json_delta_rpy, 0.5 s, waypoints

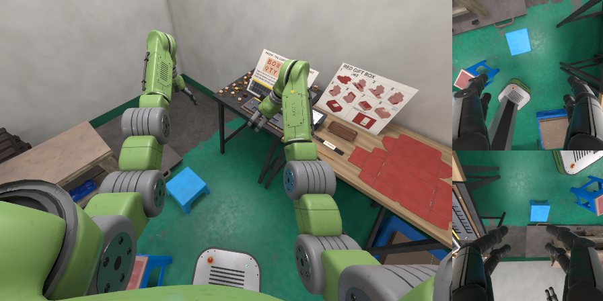R 632 -53 1141, 12 27 -95, -85 52 4, 62, tips 18 -39 147, 18 39 147, -18 39 147, -18 -39 147. L 674 306 1152, 0 0 -100, 64 -77 0, 126, tips 18 74 147, 18 -74 147, -18 -74 147, -18 74 147. Base. Head 8 55. Camera 105 11 1668, 57 8 -82, 14 -99 0

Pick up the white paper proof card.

{"right": {"position": {"x": 1.0, "y": 0.5, "z": -0.7}, "rotation": {"roll": 0.0, "pitch": 0.1, "yaw": 0.0}, "thumb": {"thumb_x": 0.0, "thumb_y": -0.7, "thumb_z": 0.1}, "index": {"index_x": 0.0, "index_y": 0.4, "index_z": 0.2}, "middle": {"middle_x": 0.0, "middle_y": 0.4, "middle_z": 0.2}, "ring": {"ring_x": 0.0, "ring_y": -0.4, "ring_z": 0.2}}, "left": {"position": {"x": 1.3, "y": 0.6, "z": -1.0}, "rotation": {"roll": 0.0, "pitch": 0.1, "yaw": 0.0}}, "base": {"forward": 81.9, "left": 3.8, "turn_left": -1.8}}
